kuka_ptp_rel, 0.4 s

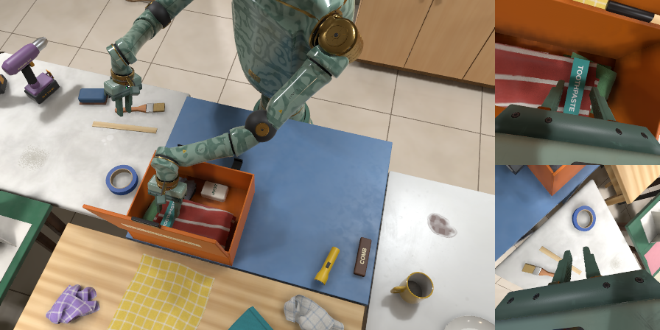R joints 51 26 -40 93 80 -116 -19, 559 -175 210, 33 11 -94, 93 11 34, 22. L joints 61 2 -54 38 49 -85 90, 641 150 81, 32 20 -93, 53 -85 0, 49. Torso joints 410. Base. Camera 774 737 1368, -29 -37 -88, -76 65 -2

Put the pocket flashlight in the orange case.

L: PTP_REL {A1 0.01, A2 6.82, A3 3.14, A4 19.38, A5 9.05, A6 -19.48, A7 9.37}
L: GRIP(55.0)
